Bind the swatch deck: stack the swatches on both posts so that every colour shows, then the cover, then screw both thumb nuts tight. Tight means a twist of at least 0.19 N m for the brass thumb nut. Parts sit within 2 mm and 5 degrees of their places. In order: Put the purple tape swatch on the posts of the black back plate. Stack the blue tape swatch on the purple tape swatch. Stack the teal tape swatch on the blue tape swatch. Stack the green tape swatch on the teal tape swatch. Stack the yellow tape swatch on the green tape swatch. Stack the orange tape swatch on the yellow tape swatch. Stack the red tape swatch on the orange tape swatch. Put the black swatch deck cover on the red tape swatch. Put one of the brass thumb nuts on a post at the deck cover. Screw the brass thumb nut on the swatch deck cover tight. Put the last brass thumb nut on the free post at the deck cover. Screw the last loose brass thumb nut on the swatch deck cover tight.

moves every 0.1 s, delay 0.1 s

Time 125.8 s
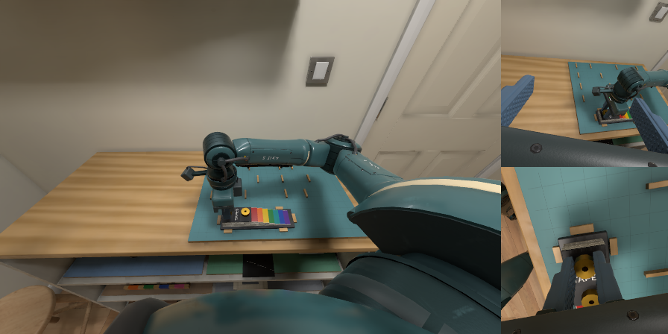C540 R483604321499600500502500600021e556564336 L432513281525541588597498474110e373549220 E469540

R503499499499563500500
R503499498499563500500
R503499498499554500500e500502499
R502499497499538500500
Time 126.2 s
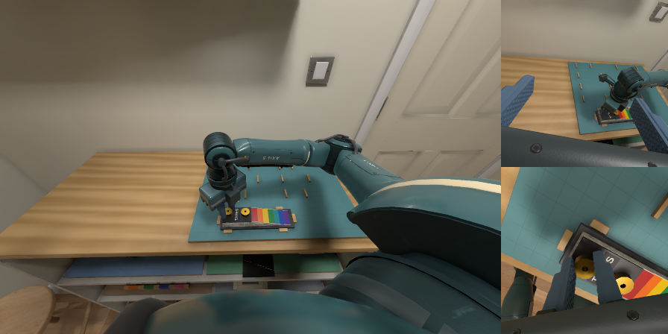C540 R483604322499600501579500561021e556564336 L432514281525541588597498474110e373549219 E469540

R502499497499526500500e500495501
R501499497499522500500e501490503
R501499497499521500500
R501499497499521500500
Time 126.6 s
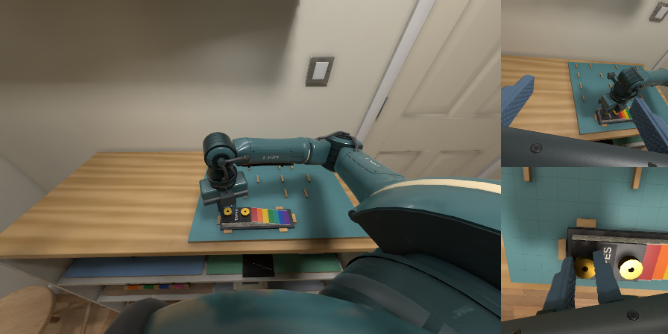C540 R483604322500600501596500527021e556562337 L432514281525541588597498474110e373549219 E469540

R501499497499521500500
R501499497499521500500
R500499497499521501500
R500499496499521501500
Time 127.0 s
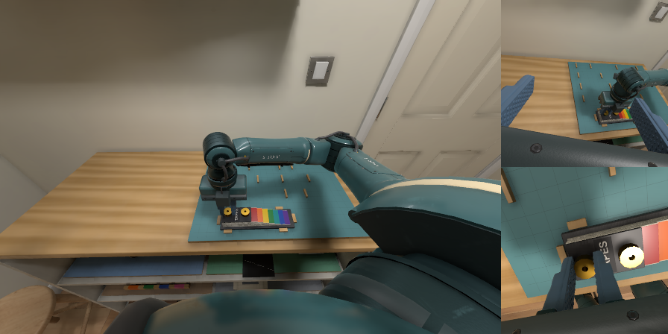C540 R484604322500600501600500497021e556562337 L432513281525541588597498474110e373549219 E469540

R500499496499520501500
R500499497499520501500
R499499497499530501500
R499499497499546501500
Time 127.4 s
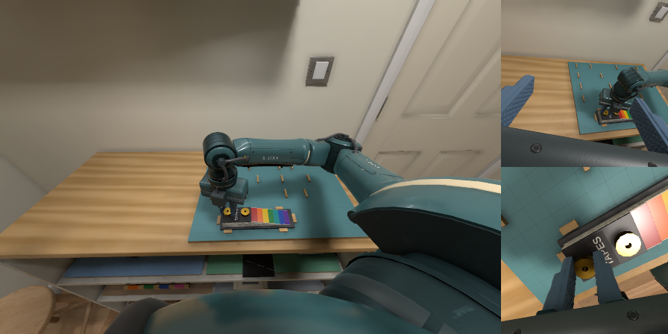C540 R484604322501600501595500468021e556563336 L432513281525541588597498474110e373549219 E469540

R499499497499544502500
R498498497499525502500
hold
hold
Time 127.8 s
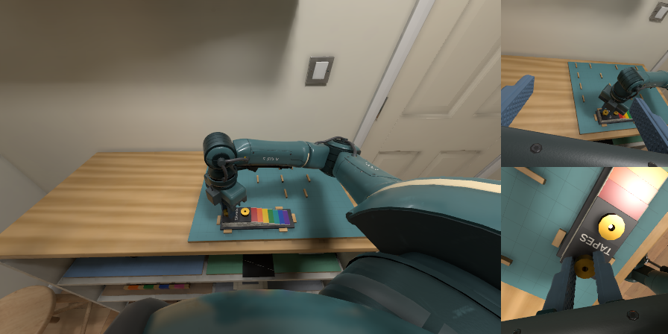C540 R484604322501600501569500428021e555565336 L432513281525541588597498474110e373549219 E469540

hold
R500500500500500500500
hold
hold
hold
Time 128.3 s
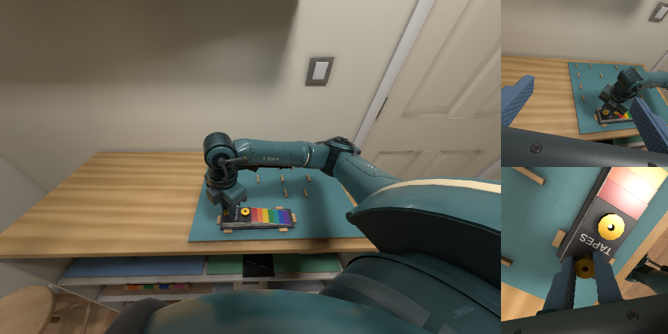C540 R484604322501600501569500428021e556565336 L432513281525541588597498474110e373549220 E469540

R500500499500500500514
R500500499500500500510
hold
hold
R499499500500491501500
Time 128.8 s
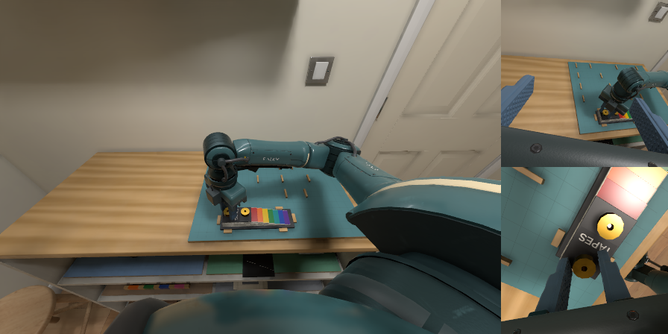C540 R484604322501600501569500428031e555565336 L432513281525541588597498474110e373549220 E469540

R498499499499468501500
R498499499500448500500
R499500499500439500500
R500500499500437500500
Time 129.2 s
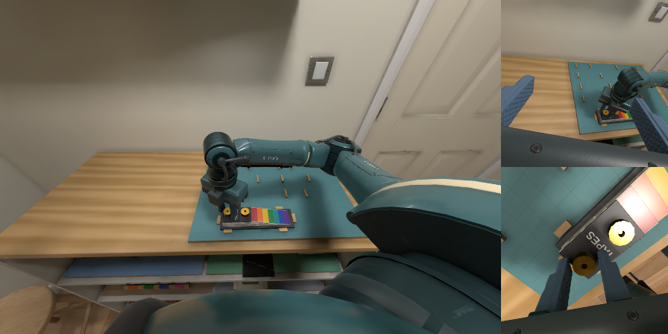C540 R484604322500600500592500461031e556564336 L432513281525541588597498474110e373549220 E469540

R500500500500437500500
R500500500501438499500
R500500500501438499500
R500500500500437500500
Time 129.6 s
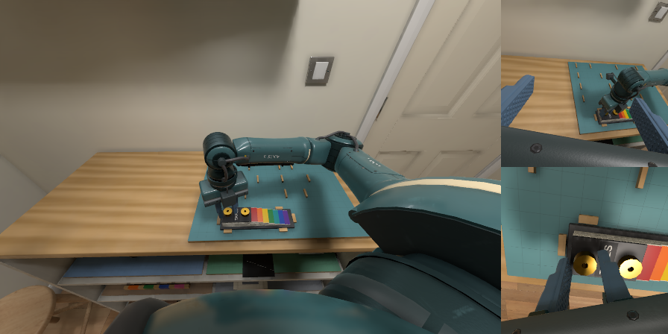C540 R484604321500600500589500547031e556562337 L432513281525541588597498474110e373549220 E469540

R501500500500437500500
R501500501500438500500
R500500501500438499500
R499500500500438499500
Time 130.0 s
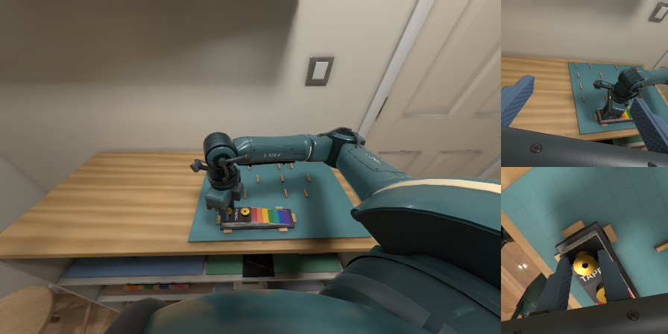C540 R484604321499600500519500598031e556559337 L432513281525541588597498474110e373549220 E469540

R499500499500437500500
R500500500500437500500
R501500500501437500500
R500500500501438500500
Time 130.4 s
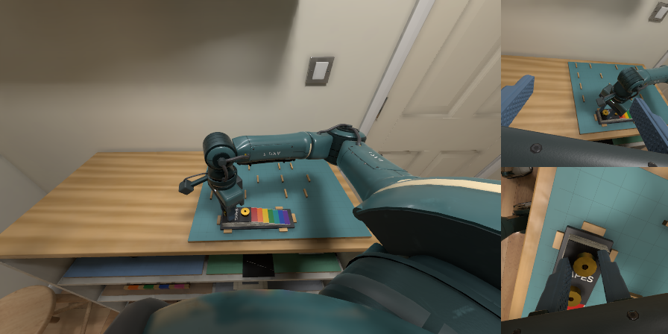C540 R484604321500600500435500576031e556557338 L432513281525541588597498474110e373549220 E469540

R500500500500437499500
R500500500500438499500
R500500500500438499500
R500500500500437499500
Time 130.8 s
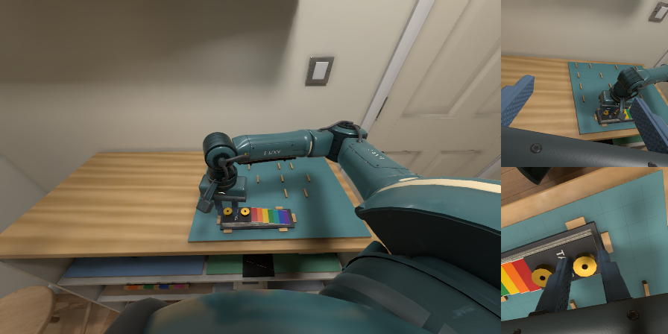C540 R484604321500600500400500498031e556555338 L432513281525541588597498474110e373549220 E469540

R500500500500437500500
R500500500500438500500
R500500500500438500500
R500500500501446499500
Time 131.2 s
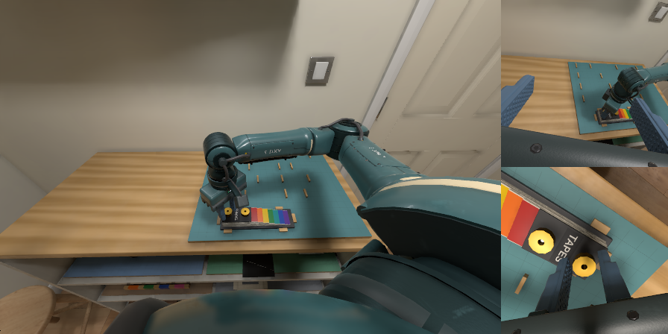C540 R484604321499600500439500421031e557554338 L432513281525541588597498474110e373549220 E469540

R500501500501469499500
R500500500500490500500
hold
hold
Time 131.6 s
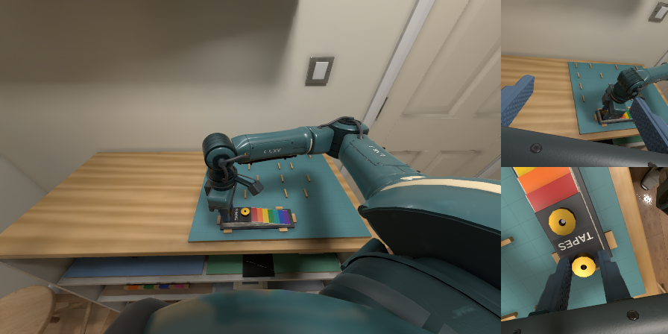C540 R484604321500600500484500401031e556553339 L432513281525541588597498474110e373549220 E469540

R500500500500500500478
hold
hold
hold
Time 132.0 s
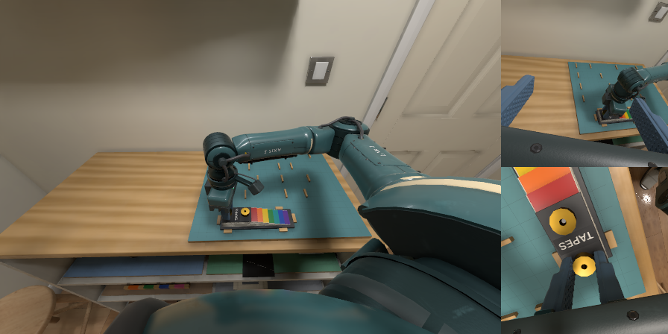C540 R484604322500600500484500401022e557553339 L432513281525541588597498474110e373549220 E469540

R500500500500509500500
R500500500500532500500
R500501500500553500500
R500501500500562501500e501500500
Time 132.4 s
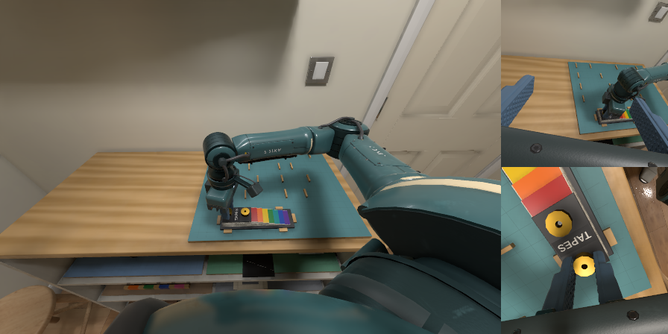C540 R484604322500600500466500406021e556553339 L432513281525541588597498474110e373549220 E469540

R500501500500562501500
R500501500500562501500
R500501500499563501500
R500501500499563501500
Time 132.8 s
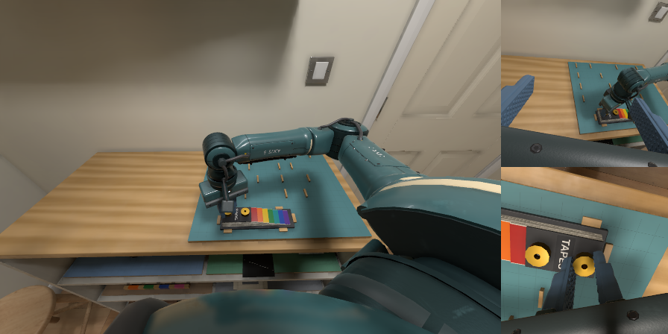C540 R484604322500600501406500466021e556554338 L432513281525541588597498474110e373549220 E469540

R500500500500562501500
R500500500500563501500
R500500500500563501500
R500500500500562501500
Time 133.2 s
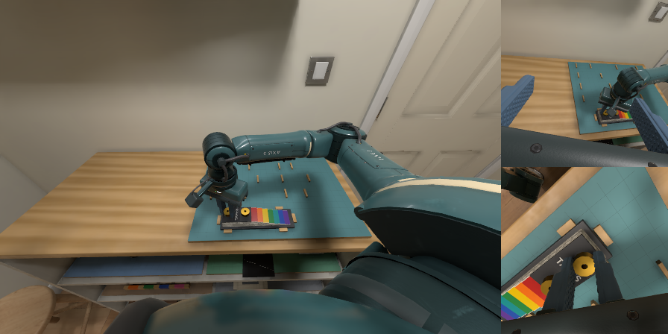C540 R484604322500600500415500553021e556557338 L432513281525541588597498474110e373549220 E469540

R500500500500562501500
R500500500500562501500e500502499
R500500500500563500500
R500500499500563500500
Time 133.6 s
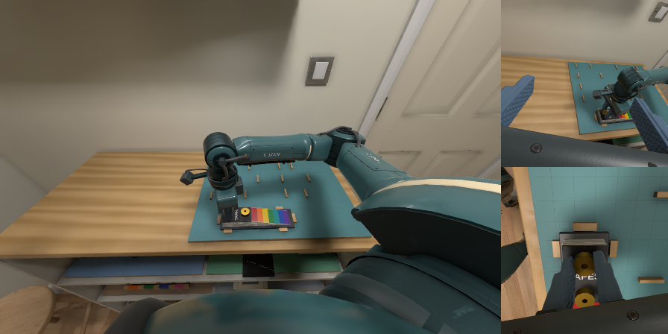C540 R484604322500600500487500599021e556559337 L432513281525541588596498474110e373549220 E469540

R500500500500563501500
R500500499500563501500
R500500500500562501500
R500500499499562501500
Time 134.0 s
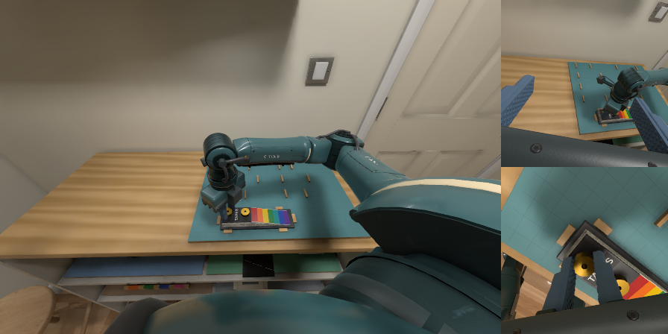C540 R484604322500600500570500572021e556561337 L432514281525541588597498474110e373549220 E469540

R500500499499563501500e500504499
R500501499499563501500
R500501500500562501500
R500500500500563501500
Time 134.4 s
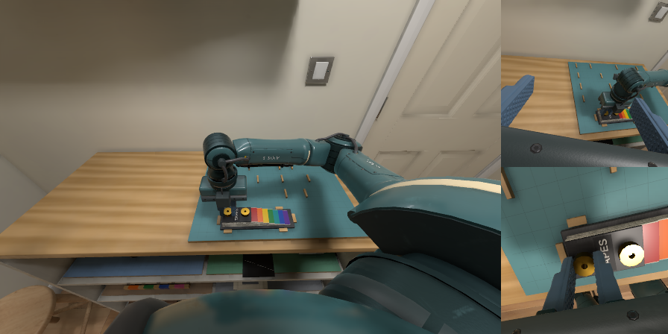C540 R484604322500600500600500491021e556563336 L432513281525541588597498474110e373549220 E469540

R500500500500553501500
R500500499500531501500
hold
hold
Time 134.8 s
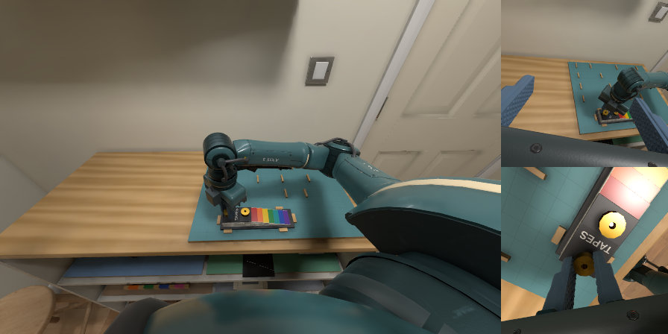C540 R484604322500600500570500429021e555566335 L432513281525541588597498474110e373549220 E469540

hold
R500500500500499500514
R500500500500499500510
hold
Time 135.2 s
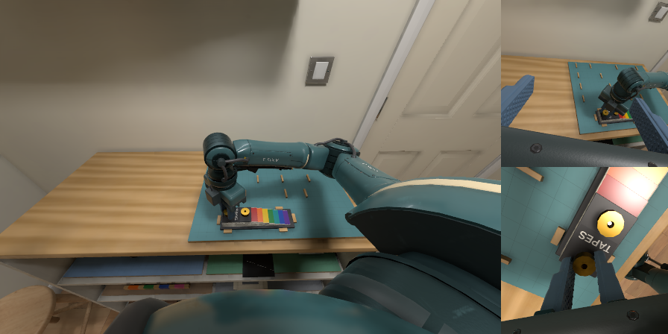C540 R484604322500600500569500428028e555566335 L432513281525541588597498474110e373549220 E469540

hold
R500500500500491500500
R500500500500468500500
R500500500500448500500
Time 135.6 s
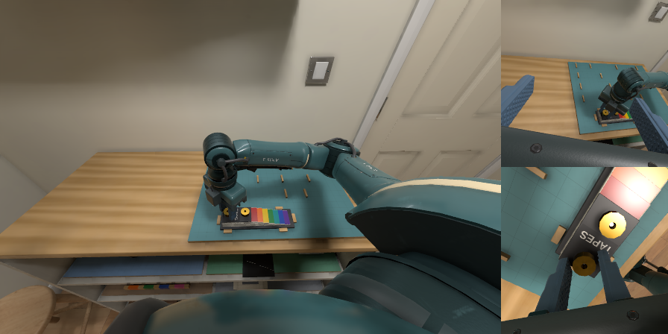C540 R484604321500600500576500435031e555566336 L432513281525541588597498474110e373549220 E469540

R500500500500439500500
R500500500500438500500
R500501500501437499500
R500500500501437500500
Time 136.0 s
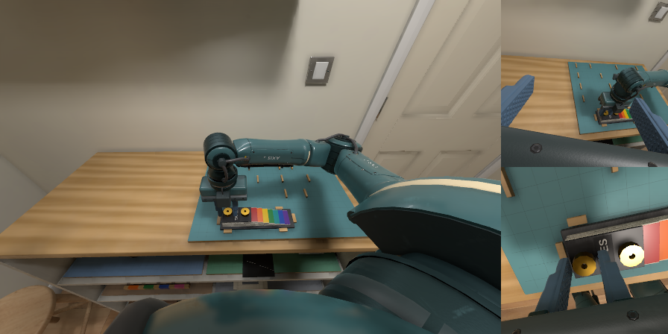C540 R484604321500600500599500515031e556564336 L432513281525541588597498474110e373549220 E469540

R500500500500437500500
R500500500500438499500
R500500500500438499500
R500500500500438500500
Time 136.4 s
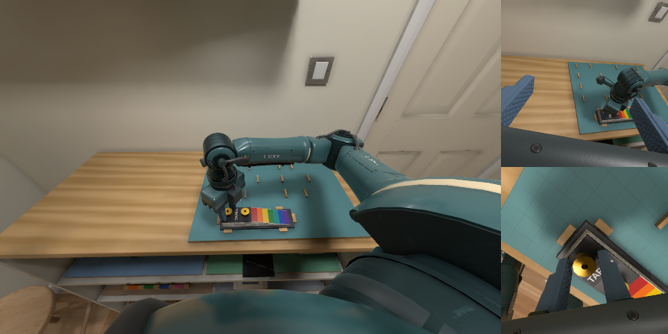C540 R484604321500600500550500587031e556561337 L432513281525541588597498474110e373549220 E469540

R500500500500437500500
R500500500501437500500
R500500500500437500500
R500500500500438499500
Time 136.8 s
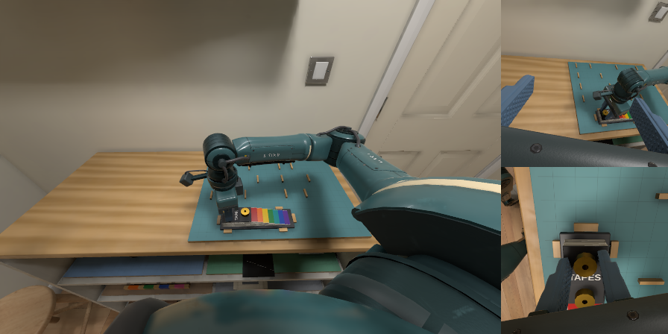C540 R484604321499600500464499593031e556559338 L432513281525541588597498474110e373549220 E469540

R500500500500438499500
R500500500500438500500
R500500500500437500500
R500500500501437500500
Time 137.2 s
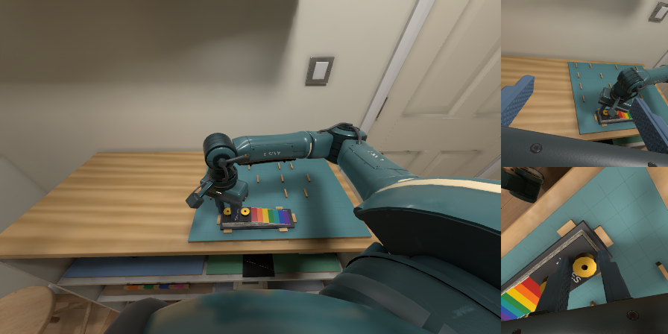C540 R484604321500600500405500531031e556557338 L432513281525541588597498474110e373549220 E469540

R500500500501437499500
R500500500500438499500
R500500500500438499500
R500500500500438500500
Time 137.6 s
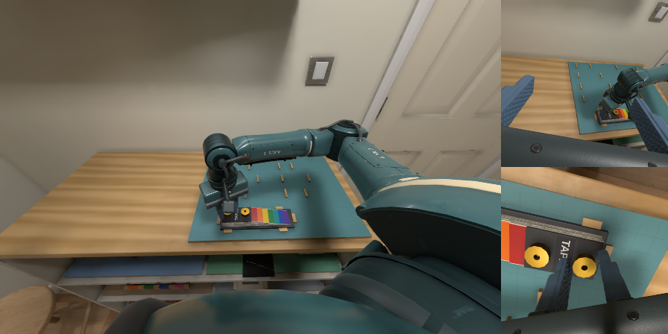C540 R484604321500600500416500445031e556555338 L432513281525541588597498474110e373549220 E469540

R500500500500437500500
R500500500500447499500
R500500500500469499500
hold
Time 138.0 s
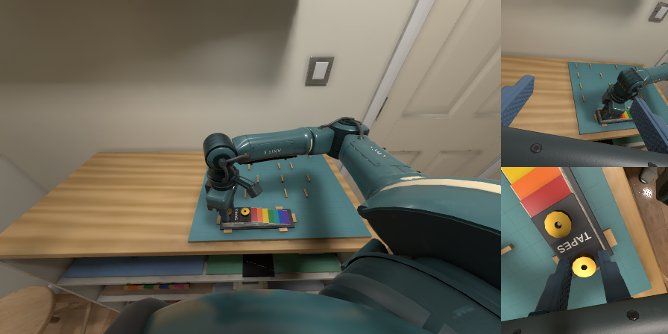C540 R484604321500600500481500402031e557553339 L432513281525541588597498474110e373549220 E469540

hold
hold
R500500500500500500478
hold
hold
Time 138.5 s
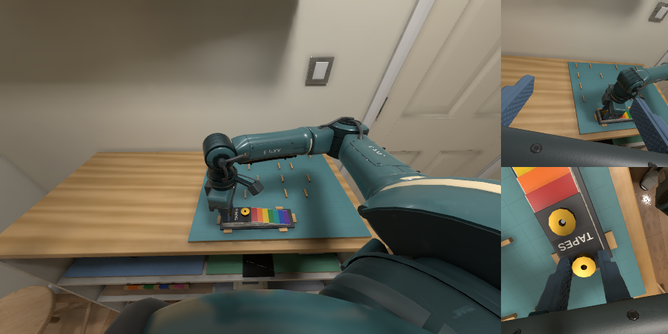C540 R484604321500600500484500401027e556553339 L432513281525541588597498474110e373549220 E469540

hold
R500500500500510500500
R500500500500532501500
R500500500500552501500e502500500
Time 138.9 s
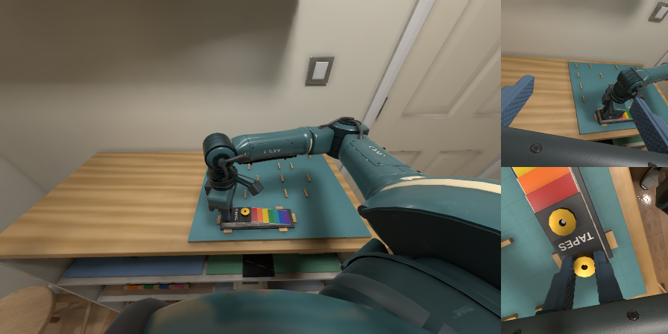C540 R484604321500600500480500402022e556553339 L432513281525541588597498474110e373549220 E469540

R500500500500561501500
R500500500500563500500
R500500500500563501500
R500500500500563501500
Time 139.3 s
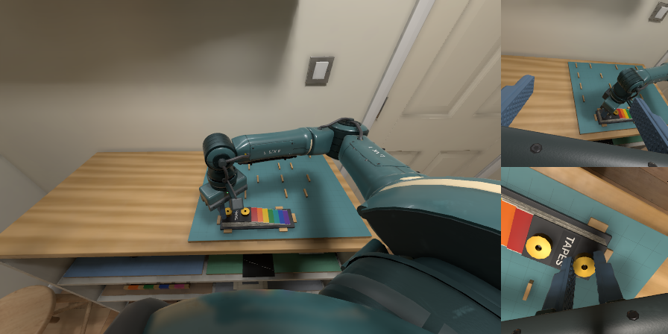C540 R484604322500600500415500447022e556554338 L432513281525541588597498474110e373549220 E469540

R500500500500563501500
R500500500500562501500
R500500500500562502500e502502499
R500500500500563502500
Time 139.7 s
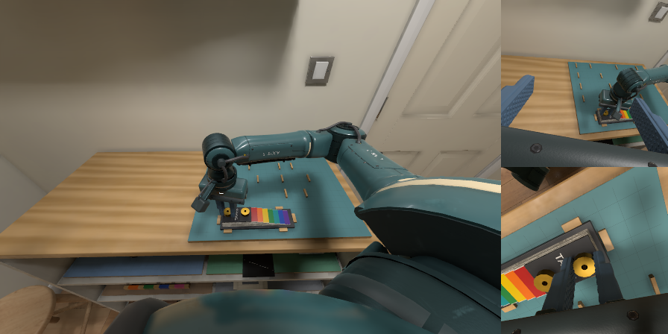C540 R484604322501600500405501532022e556556338 L432513281525541588597498474110e373549220 E469540

R500500500500563501500
R500500500500562501500
R500500500500562501500
R500500500500563501500
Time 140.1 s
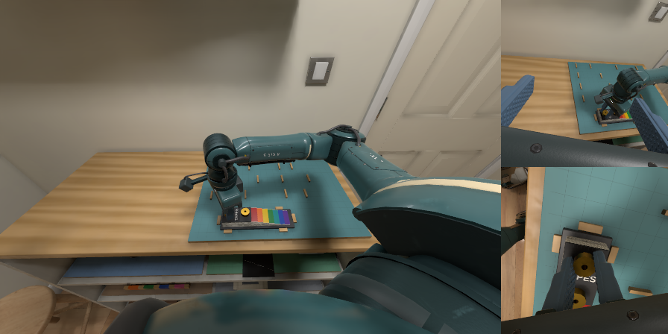C540 R484604322500600500465500594022e556558338 L432514281525541588597498474110e373549220 E469540

R500500499500563500500
R500500499500563500500e499502500
R500500499500562501500
R500500499500562501500
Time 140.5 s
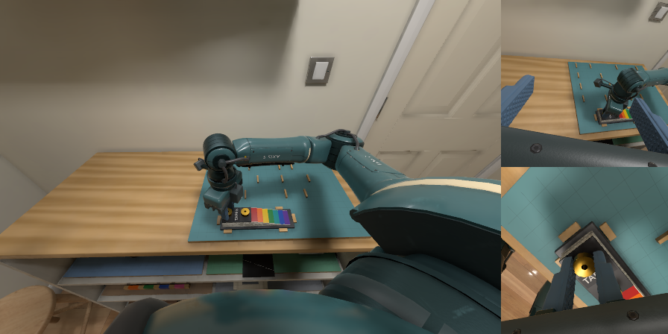C540 R484604321500600500552500586022e556560337 L432513281525541588597498474110e373549219 E469540

R500500499499562501500
R500500499499563501500
R500500499499563501500
R500500499500557501500
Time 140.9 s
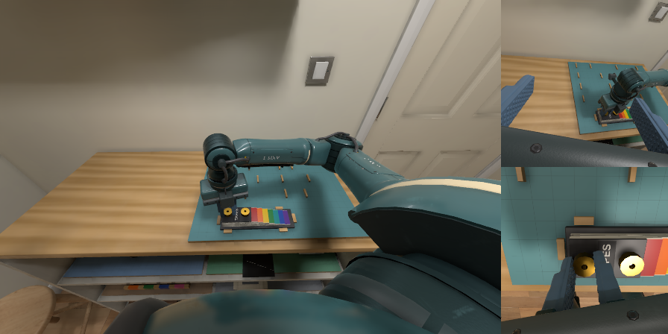C540 R484604321500600500599500514022e556563336 L432513281525541588597498474110e373549220 E469540

R500500499500541501500
R500500500500527501500
R500500500500521501500
R500500500500521500500
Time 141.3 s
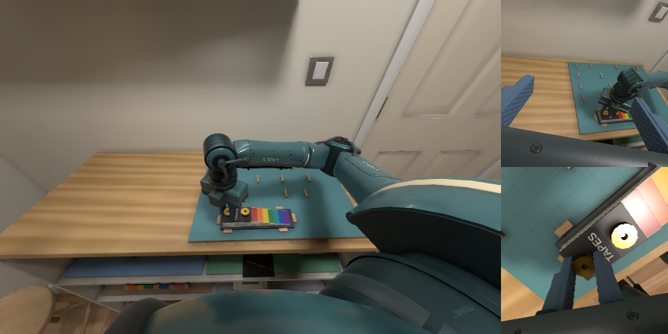C540 R484604321500600500588500453021e556565336 L432513281525541588597498474110e373549220 E469540

R500500499500521500500
R500500499500518500500
hold
hold
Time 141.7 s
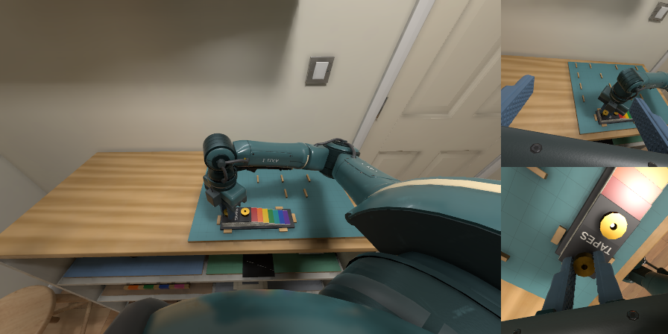C540 R484604321500600500571500430021e555567335 L432513281525541588597498474110e373549220 E469540

hold
R500500500500500500514
R500500500500500500509
hold
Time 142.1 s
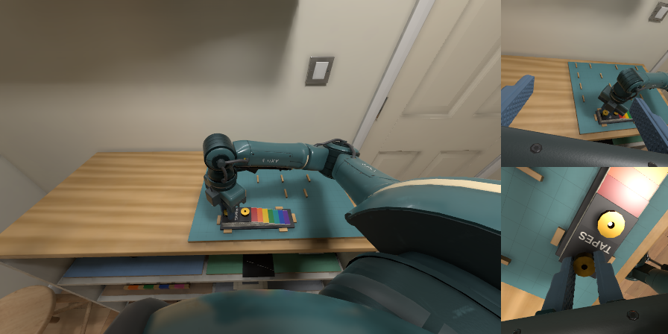C540 R484604322500600500569500428027e555567335 L432513281525541588597498474110e373549220 E469540

hold
R500500500500491500500
R500500500500468500500
R500500500500447500500
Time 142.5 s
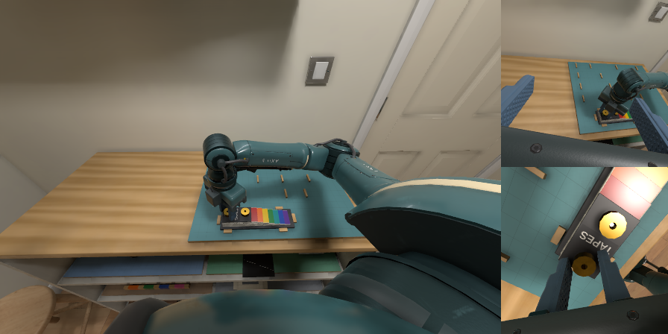C540 R484604321500600500576500435030e555567335 L432513281525541588597498474110e373549220 E469540

R500500500500438500500
R500499500500437500500
R500500500500438499500
R500500500501438499500
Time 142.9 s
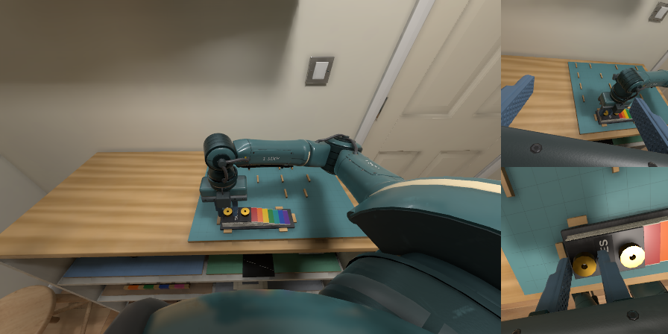C540 R484604321500600500599500515030e556564336 L432513281525541588597498474110e373549220 E469540

R500500500501437500500
R500500500500437500500
R500500500500438499500
R500500500500438499500
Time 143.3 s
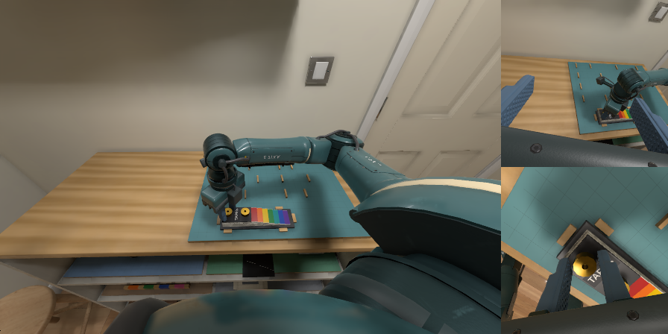C540 R483604321500600500550500587030e556561337 L432513281525541588597498474110e373549220 E469540

R500500500500437500500
R500500500500437500500
R500500500500437500500
R500500500500438499500
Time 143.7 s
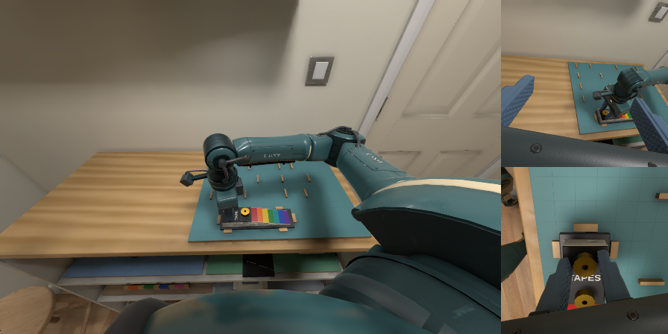C540 R484604321500600500464500593030e556559337 L432513281525541588597498474110e373549220 E469540

R500500500500438499500
R500500500500437500500
R500500500500438500500
R500500500501438500500
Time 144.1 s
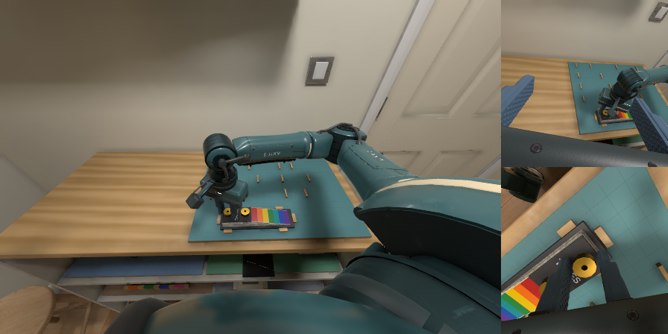C540 R484604321500600500405500531030e556557338 L432513281525541588597498474110e373549220 E469540

R500500500501437499500
R500500500500437499500
R500500500500437499500
R500500500500437500500
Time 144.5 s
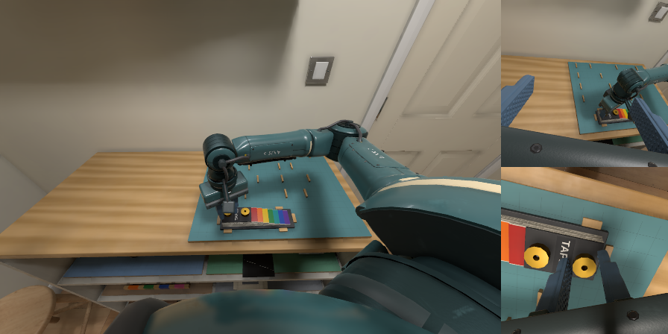C540 R484604321500600500416500445030e556555338 L432513281525541588597498474110e373549220 E469540

R500500500500438500500
R500500500500447499500
R500500500500469499500
hold
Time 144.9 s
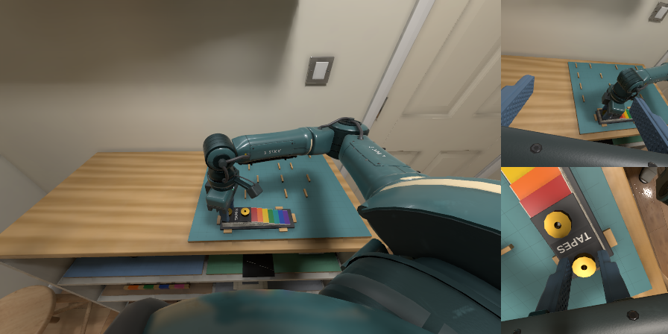C540 R484604321500600500481500402030e556553339 L432513281525541588597498474110e373549220 E469540

hold
R500500500500501500479
hold
hold
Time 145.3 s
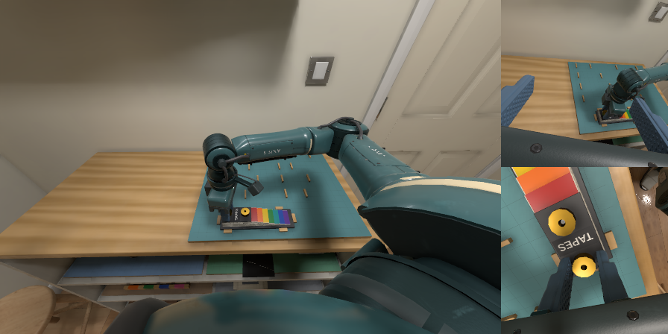C540 R484604321500600500484500401024e556553339 L432513281525541588597498474110e373549220 E469540

hold
R500500500500501500500
R500500500500520501500e501498500
R500500500500544501500
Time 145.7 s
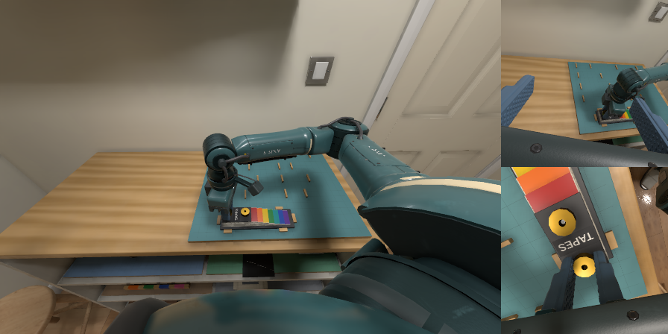C540 R484604322500600500481500402022e556553339 L432513281525541588597498474110e373549220 E469540

R500500500500558501500
R500500500500562501500
R500500500500563501500
R500500500500562501500
